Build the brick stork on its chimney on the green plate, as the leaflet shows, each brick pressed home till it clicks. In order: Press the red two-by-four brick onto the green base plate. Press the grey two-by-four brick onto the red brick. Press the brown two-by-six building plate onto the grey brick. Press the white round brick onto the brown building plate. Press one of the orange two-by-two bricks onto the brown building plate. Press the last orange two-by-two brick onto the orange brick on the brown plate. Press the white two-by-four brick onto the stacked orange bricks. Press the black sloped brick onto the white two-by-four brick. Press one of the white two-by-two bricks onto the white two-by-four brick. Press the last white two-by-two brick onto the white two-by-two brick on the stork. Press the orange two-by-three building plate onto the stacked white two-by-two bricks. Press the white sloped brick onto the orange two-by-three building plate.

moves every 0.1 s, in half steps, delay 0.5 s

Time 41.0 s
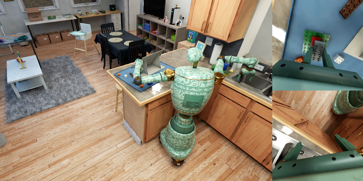C537 R787728606500600500401500512110e736691652 L508758657500600500559500581031e506719586

L495502496
L490506493498500499500
L489508492
L489508492
L494508495499498502500
L497508498
L498506499500500500500
L498502496
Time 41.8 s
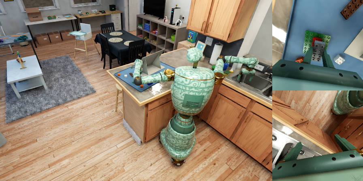C537 R787728606500600500401500512110e736691652 L506759656501600499559500581031e506719586

L501500498
L506500502
L502500504
L494500501
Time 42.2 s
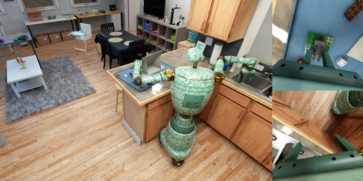C537 R787728606500600500401500512110e736691652 L505761655500600499558501581031e506719585

L497500498
L502500494
L503500500
L502500504
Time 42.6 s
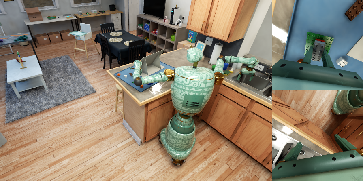C537 R787728606500600500401500512110e736691652 L506761655500600499558501581031e506719585

L500502503
L498504499
L497512498
L498520499
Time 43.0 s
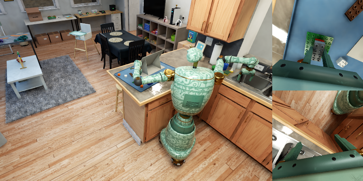C537 R787728606500600500401500512110e736691652 L505762655500600499558501581031e506719585

L498526499e502512497
L498526499e502512497
L497526498e502510497
L497524498e502510497
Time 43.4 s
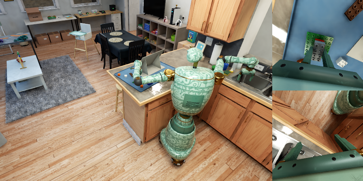C537 R787728606500600500401500512110e736691652 L505762655500600499558500581031e506719585

L497512498
L497502498
L498500499
hold
